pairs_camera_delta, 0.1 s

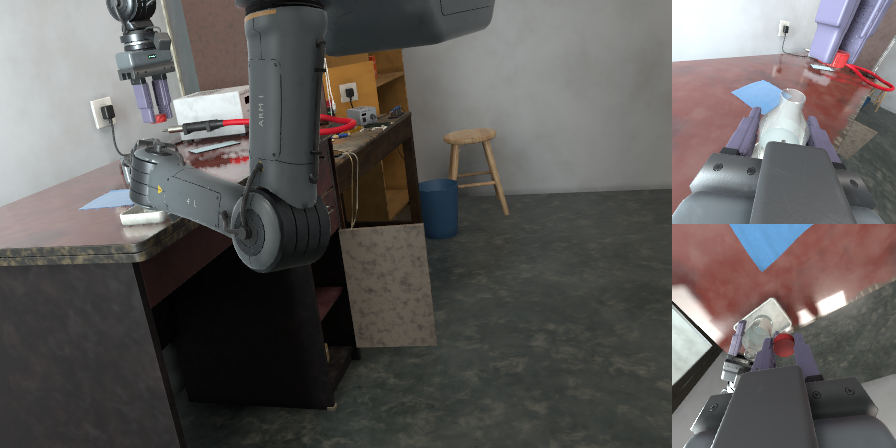R -346 -212 1243, 14 94 30, 60 -32 73, 29. L -356 -107 1223, -33 -5 94, 92 -24 30, 64. Base. Camera 868, -15 -94 -30

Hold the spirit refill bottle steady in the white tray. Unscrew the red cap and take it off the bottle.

R: position x=+11 y=-6 z=+35 rotation rx=+1.2 ry=+8.0 rz=+2.5 grip=-29 | L: position x=+0 y=+0 z=+0 rotation rx=+0.0 ry=+0.0 rz=+0.1 grip=+17
